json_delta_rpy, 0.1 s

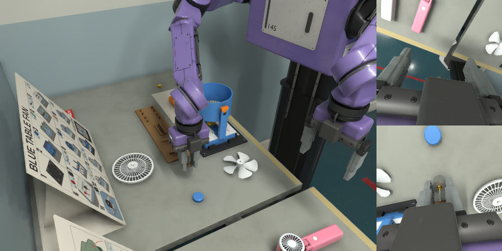R 560 48 68, 1 0 -100, 96 -28 1, 23. L 410 335 206, 0 0 -100, 0 -100 0, 94. Base. Camera 945 518 668, -50 -61 -61, -77 63 0

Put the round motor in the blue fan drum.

{"right": {"position": {"x": -13.9, "y": -8.6, "z": 15.7}, "rotation": {"roll": -0.1, "pitch": -0.1, "yaw": -6.6}, "grip": 0.00}}
